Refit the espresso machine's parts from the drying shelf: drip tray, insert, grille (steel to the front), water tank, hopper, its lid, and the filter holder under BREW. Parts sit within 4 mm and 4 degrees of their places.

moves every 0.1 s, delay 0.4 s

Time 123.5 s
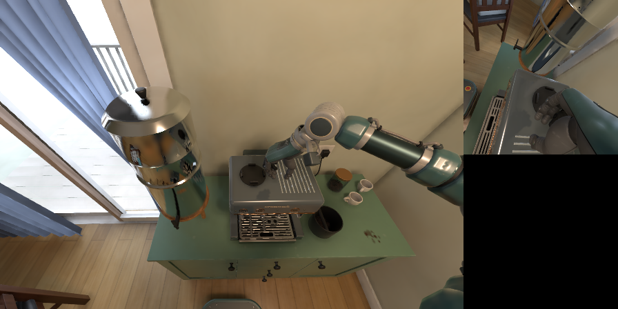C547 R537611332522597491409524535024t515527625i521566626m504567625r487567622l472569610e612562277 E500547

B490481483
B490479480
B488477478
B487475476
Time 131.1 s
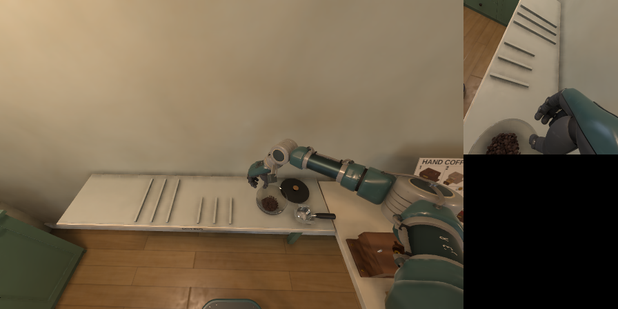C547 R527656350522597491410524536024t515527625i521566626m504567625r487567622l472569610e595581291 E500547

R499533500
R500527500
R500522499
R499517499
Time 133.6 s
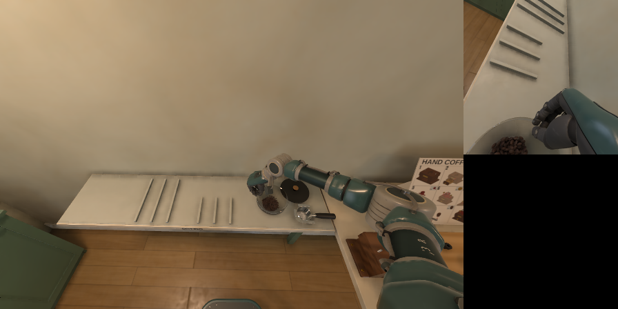C547 R528673350522597491410524537000t515541624i521553626m504552625r487549622l472551610e590590291 E500547

R498469499m501494497r501498498
R496462498t505534481i498477489m500493496
R492457496t505538478i498475487m500492495r501497498
R487453495t506541475i498473486m501491495r501496498
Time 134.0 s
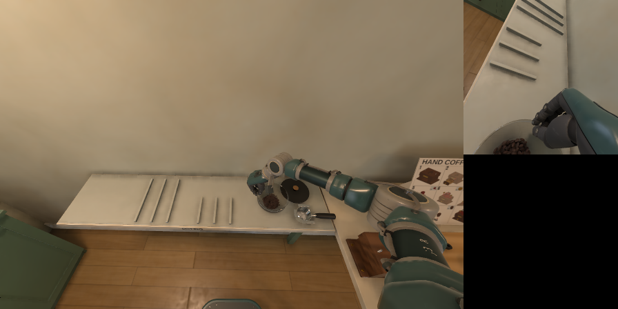C547 R528670350522597491410524537000t515542624i522553626m504552624r487547622l472550610e591589290 E500547

R482450493
R480448492499499499500m501491495e499479509
R480448492e497479510
R479449492e496479510
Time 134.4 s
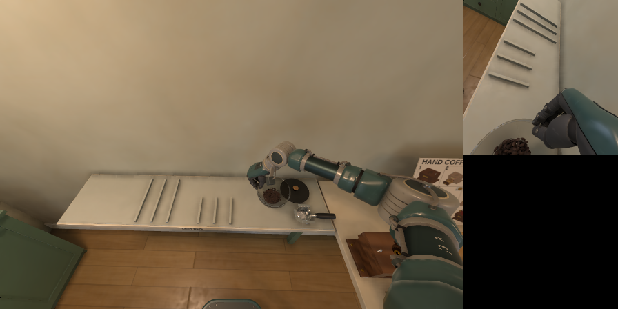C547 R526655350522597492410524537000t515542624i521553626m503552624r488547621l472550610e594582291 E500547

R479449492500499500500e494479511
R480448492
R480448493500499499500
R480449493
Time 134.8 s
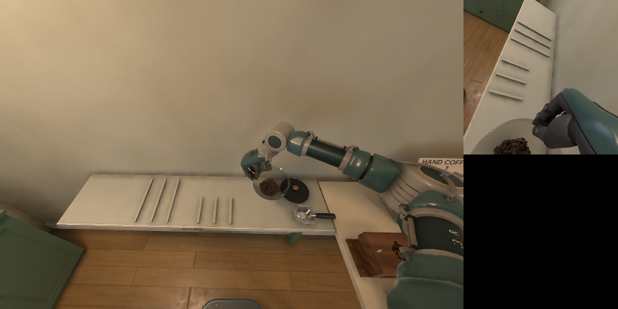C547 R519634347522597491410524536000t515542624i521553626m504552624r488547621l472550610e595574294 E500547

R481452492
R488470494
R495489497
hold
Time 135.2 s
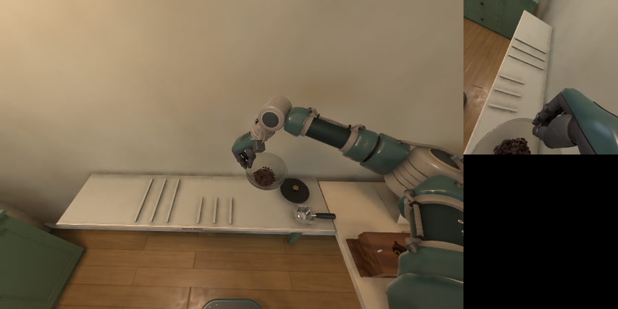C547 R511612345523597492409524535000t515542624i521553626m504552624r488547621l472550610e592564299 E500547

R499500500500499500500
hold
R498499498
hold
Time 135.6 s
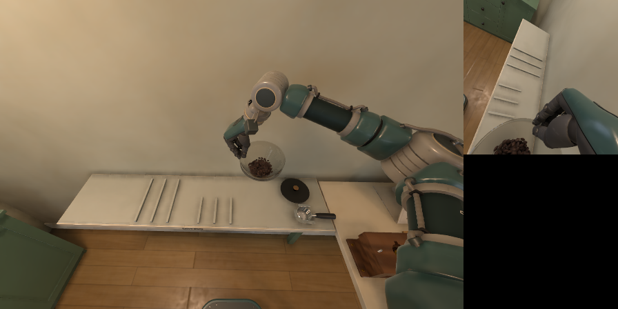C547 R506599343523597492409524535000t515542624i521553626m504552624r488547621l472550610e589559302 E500547

hold
hold
Ri498472485m501492496r500498499
hold
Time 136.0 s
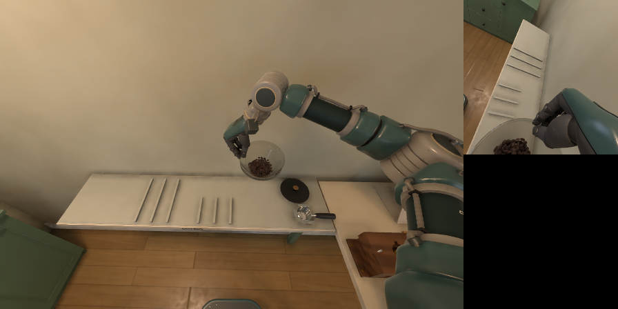C547 R506599343523597492409524534000t515542624i521553626m504552624r488547621l472550610e588559302 E500547

B501502502
B503506506
B506511511
B508515515
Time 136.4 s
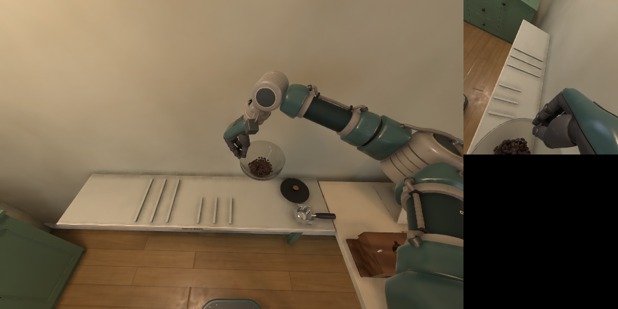C547 R506599343523597492409524534000t515542624i521553626m504552624r488547621l472550610e589559302 E500547

B510520519
B512524523
B514528528
B515532532
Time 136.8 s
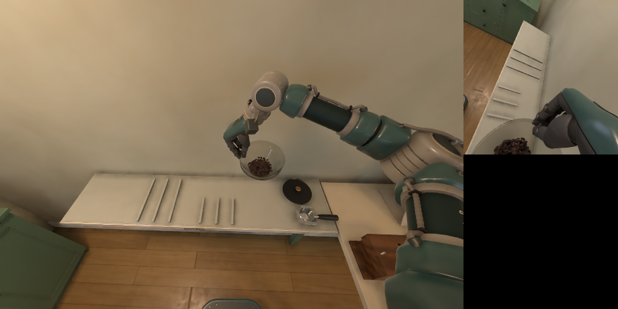C547 R505599343522597492409524534000t515542624i521553626m505552624r487547621l472550610e587559302 E500547

B517536535
B519539538
B521543542
B522546546
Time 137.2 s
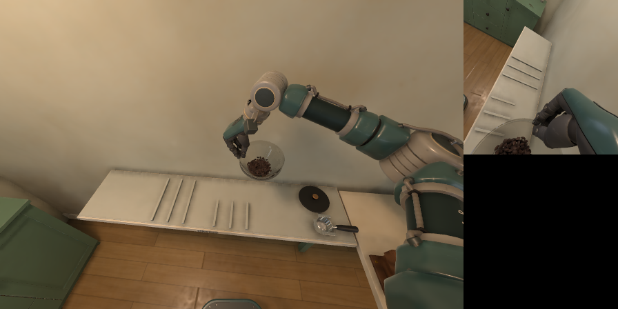C547 R505599343523597492409524534000t515542624i521553626m505552624r487547621l472550610e588559302 E500547

B523550549
B524553552
B526556554
B527558557
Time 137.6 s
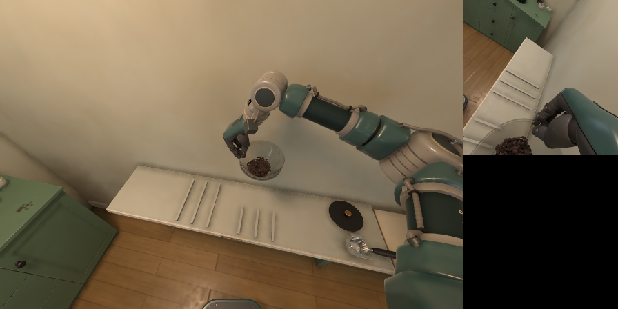C547 R505599343522597492409524534000t515542624i521553626m505552624r487547621l472550610e588559302 E500547

B528561559
B529563561
B529565563
B530566565
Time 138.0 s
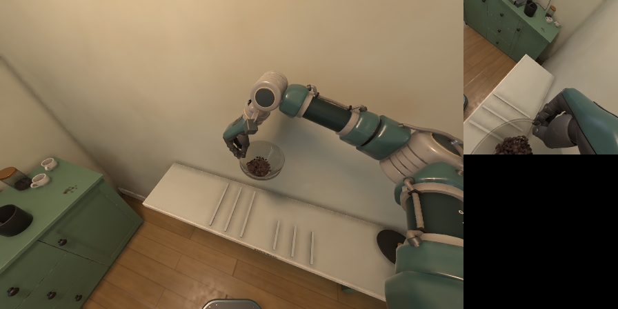C547 R505599343523597492409524534000t515542624i521553626m505552624r487547621l472550610e588559302 E500547

B530567566
B531568566
B531569567
B531570567
